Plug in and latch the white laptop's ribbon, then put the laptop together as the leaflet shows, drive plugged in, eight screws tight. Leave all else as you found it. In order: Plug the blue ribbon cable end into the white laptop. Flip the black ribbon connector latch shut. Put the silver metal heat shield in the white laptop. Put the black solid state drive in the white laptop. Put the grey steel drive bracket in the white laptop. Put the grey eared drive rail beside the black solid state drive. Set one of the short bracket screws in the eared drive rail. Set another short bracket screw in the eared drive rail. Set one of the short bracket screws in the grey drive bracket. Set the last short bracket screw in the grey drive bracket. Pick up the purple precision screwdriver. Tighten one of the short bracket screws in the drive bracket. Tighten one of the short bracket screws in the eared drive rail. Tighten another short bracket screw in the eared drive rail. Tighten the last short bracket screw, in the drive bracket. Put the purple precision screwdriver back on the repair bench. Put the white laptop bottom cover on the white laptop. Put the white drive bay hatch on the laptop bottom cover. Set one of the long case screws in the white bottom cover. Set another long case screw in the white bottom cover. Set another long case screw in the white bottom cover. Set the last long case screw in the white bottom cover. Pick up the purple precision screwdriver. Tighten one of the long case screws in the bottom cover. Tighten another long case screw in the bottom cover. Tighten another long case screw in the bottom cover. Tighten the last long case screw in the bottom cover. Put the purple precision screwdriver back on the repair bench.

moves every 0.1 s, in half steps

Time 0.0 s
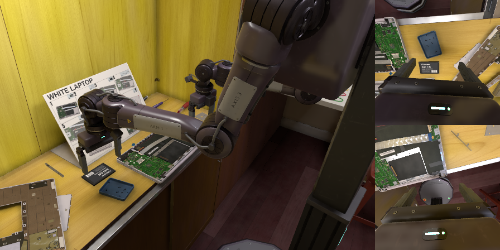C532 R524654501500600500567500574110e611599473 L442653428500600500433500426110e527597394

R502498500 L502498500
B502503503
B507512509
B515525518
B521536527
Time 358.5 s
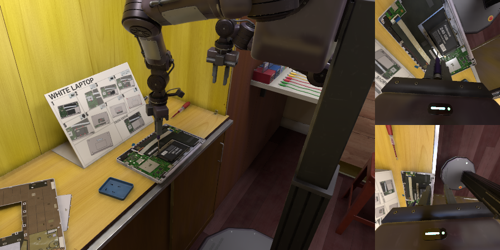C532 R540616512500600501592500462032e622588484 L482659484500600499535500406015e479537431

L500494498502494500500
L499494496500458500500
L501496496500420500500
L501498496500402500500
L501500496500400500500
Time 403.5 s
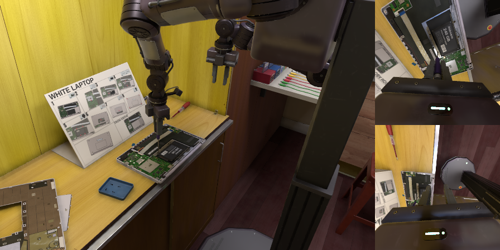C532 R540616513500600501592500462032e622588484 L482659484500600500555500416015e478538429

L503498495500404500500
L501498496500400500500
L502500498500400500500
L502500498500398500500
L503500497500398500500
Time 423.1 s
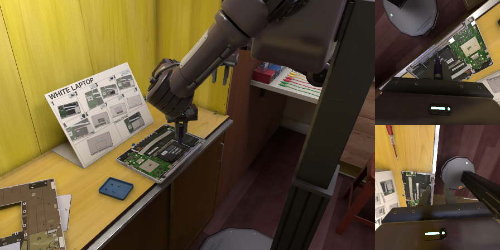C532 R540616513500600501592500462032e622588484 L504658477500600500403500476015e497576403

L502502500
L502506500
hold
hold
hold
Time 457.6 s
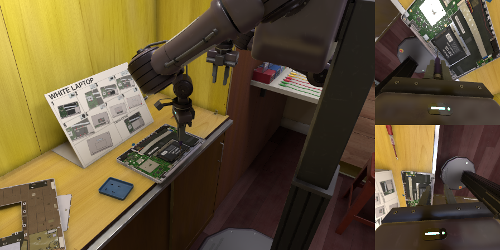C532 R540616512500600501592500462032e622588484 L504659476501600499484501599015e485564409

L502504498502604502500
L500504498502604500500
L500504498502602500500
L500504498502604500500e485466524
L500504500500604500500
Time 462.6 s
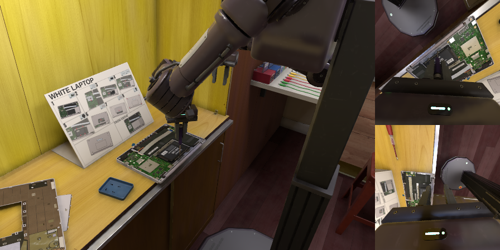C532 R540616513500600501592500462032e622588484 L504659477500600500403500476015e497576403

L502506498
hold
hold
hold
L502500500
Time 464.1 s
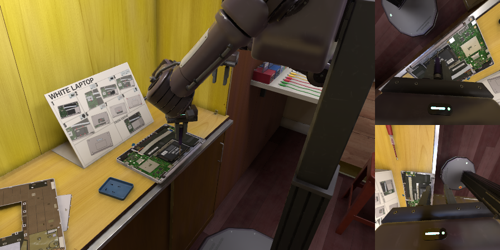C532 R540616512500600501592500462032e622588484 L504659477500600500403500477015e497576404

L502490498
L502486498
L502486500
L500490500
hold
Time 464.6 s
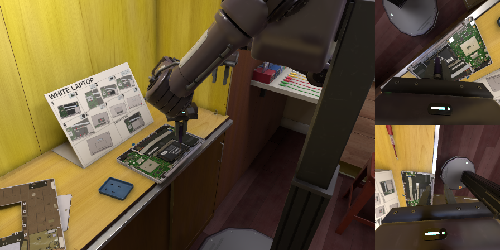C532 R540616513500600501592500462032e622588484 L504657477500600500403500476015e496576403

hold
hold
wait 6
L503508497
L503516497
L502514498
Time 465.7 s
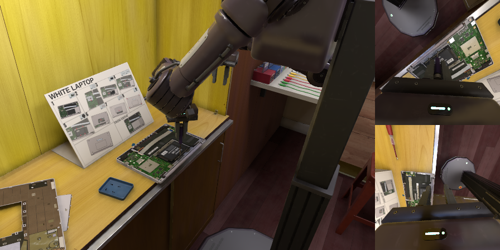C532 R540616513500600501592500462032e622588484 L504658477500600500403500477015e497576403

L502508500
L502504500
hold
hold
hold
L502504498
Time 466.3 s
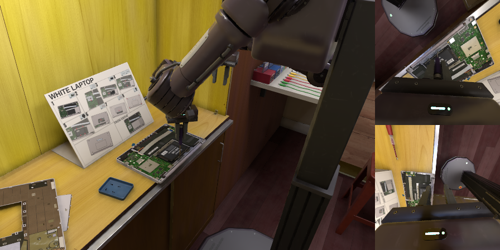C532 R540616512500600501592500462032e622588484 L504659477500600500403500477015e497576404

L502504498502512500500
L502504498502550500500
L503504497500584500500
L503504497500598502500
L503504497500602500500
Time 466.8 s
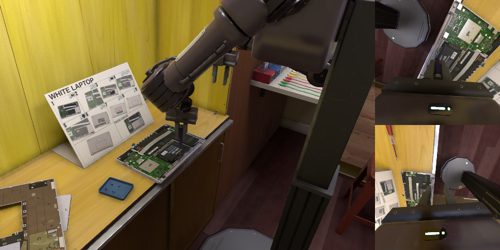C532 R540616512500600501592500462032e622588484 L504659477500600500404500529015e493572405

L502504498500602500500
L502504498502602500500
L502504498502604500500
L502504498502604500500e475468516
L502504498500602500500
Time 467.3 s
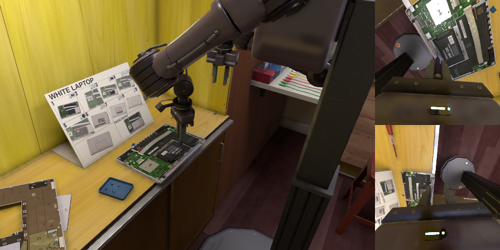C532 R540616512500600501592500462032e622588484 L504659476500600500469500595015e486565408

L502504498500602500500
L502504498502602500500
L502504498502602500500
L502504498502602500500
L502504498500604500500
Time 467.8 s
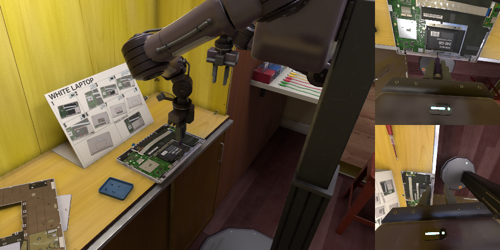C532 R540616512500600501592500462032e622588484 L504659476501600500559500580015e481557413

L502504498500604500500
L502504498502602500500
L502504498502602500500
L502504498500604500500
L502504498500602500500
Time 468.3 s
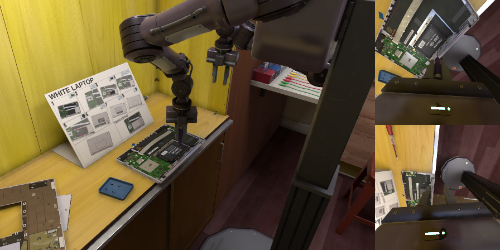C532 R540616512500600501592500462032e622588484 L504659476500600500600500497015e479549420

L502504498500602500500e497464533
L502504498500602500500
L502504498500602500500
L502504498500604500500e503482522
L502502498500590500500
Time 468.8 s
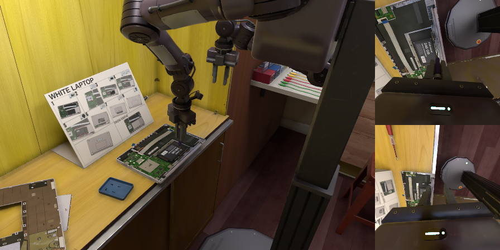C532 R540616513500600501592500462032e622588484 L504659476500600500555500417015e478540427

L502498498500552500500
L502494498500504500500
L502494498500452500500
L501498496500416500500
L501500496500402500500
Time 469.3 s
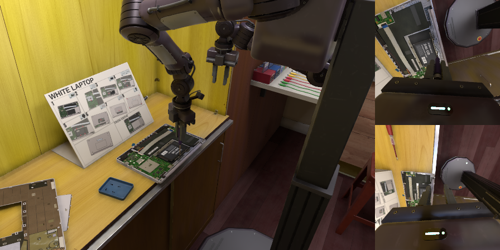C532 R540616513500600501592500462032e622588484 L504659476500600500557500418015e478541425

L501498496500398500500
L502498498500398500500
L502500500500400502500
L503500497500400502500
L503500497500400500500
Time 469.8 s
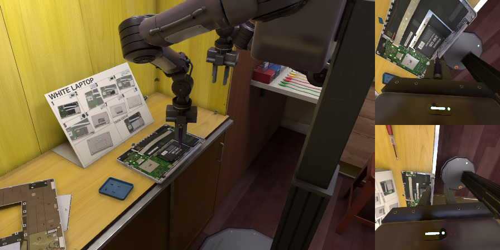C532 R540616513500600501592500462032e622588484 L504659476500600500600500509015e479551418

L502500500500400500500
L504500499500400500500
L503500497500398500500
L502498500500398502500
L502498502500400502500e512522489
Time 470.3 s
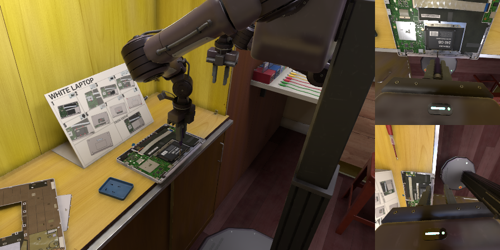C532 R540616513500600501592500462032e622588484 L504659476500600500549500587015e482559411

L502500500500400500500
L502500500500398500500
L502500500500398500500
L502500500500400500500
L502500500500400500500
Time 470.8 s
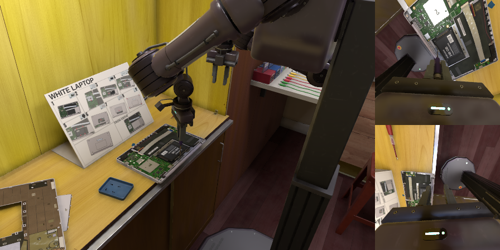C532 R540616513500600501592500462032e622588484 L504659476500600500457500590015e487566407

L500498500500400500500
L500498502500398500500
L502500500500400500500
L502500500500400502500
L500500500500398502500
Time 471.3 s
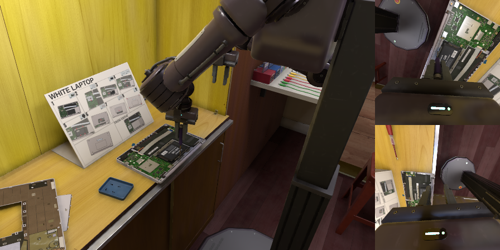C532 R540616513500600501592500462032e622588484 L504659477500600500402500518015e494574404

L500500498500412500500e520516496
L500504498500450500500
L502504500
L502504500
hold
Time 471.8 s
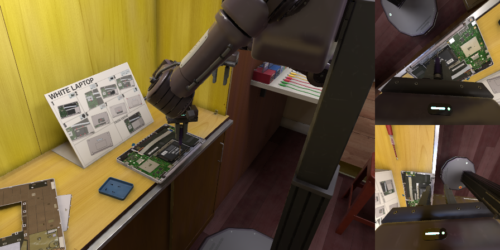C532 R540616512500600501592500462032e622588484 L504659477499600500403499476015e497576403

hold
L502504500500546500500
L504504499500594500500
L503504497502612500500
L503504495502612500500
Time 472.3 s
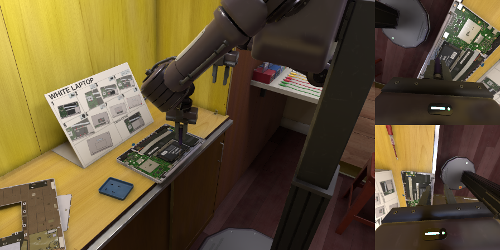C532 R540616513500600501592500462032e622588484 L504659477500600500404499529015e493572405

L503504495500614500500
L501504496498614500500
L501504496498614500500
L501504496500614500500
L501504494500612500500
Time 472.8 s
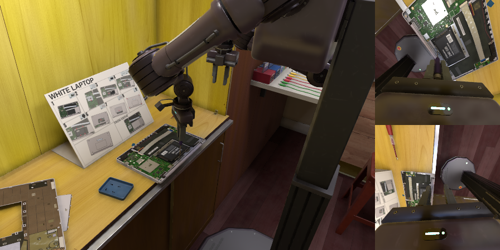C532 R540616513500600501592500462032e622588484 L504659477500600500468500595015e486565409

L501504494500606500500e478466521
L501496494498568500500
L501490494498518500500
L502488500500460500500
L504490499500414500500
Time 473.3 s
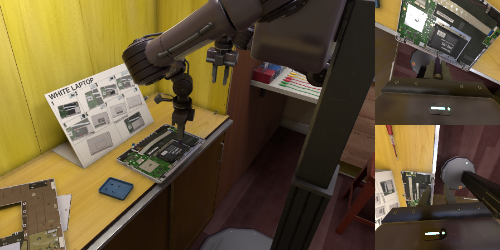C532 R540616513500600501592500462032e622588484 L504658476500600500521500598015e483561410

L503492497500396500500
L502494500500400502500
L500496500500438502500
L500498500500478500500
hold
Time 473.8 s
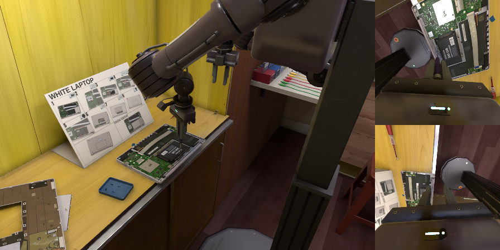C532 R540616513500600501592500462032e622588484 L504657476500600500448500586015e487566407

hold
hold
hold
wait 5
L502508500
L502516500
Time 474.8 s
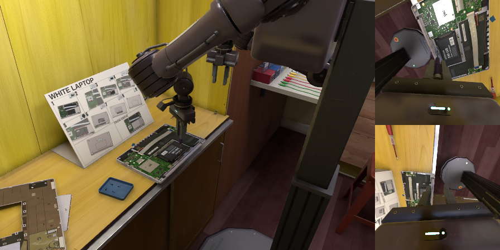C532 R540616513500600501592500462032e622588484 L504657477500600500449500586015e487566407

L503514497
L502510498
hold
hold
hold
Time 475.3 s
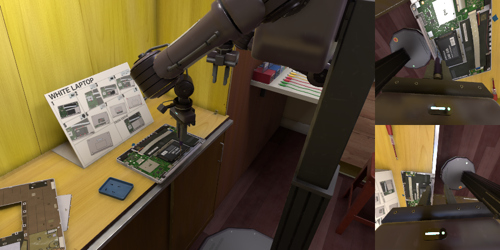C532 R540616512500600501592500462032e622588484 L504659477500600500449500586015e487566408

hold
L502506498500544500500
L501506496500590500500
L501506496502608500500
L499506494500602500500
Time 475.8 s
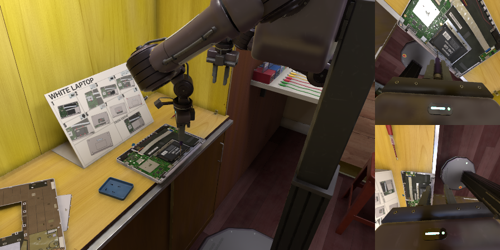C532 R540616512500600501592500462032e622588484 L504659477501600500499500600015e484562410

L499506496500564500500
L499504496500524502500
L501492496
L501482496
L502482498
